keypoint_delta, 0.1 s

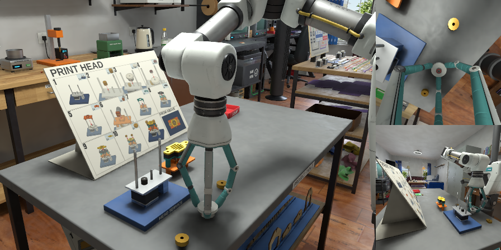R 41 390 580, 0 100 0, 84 0 -55, 35, tips 0 -23 199, 21 12 199, -21 13 199. Base. Camera 415, 0 34 94, 100 0 0

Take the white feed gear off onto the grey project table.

R500505499512501493487500509t500508498i490493497m510495497 B500500500
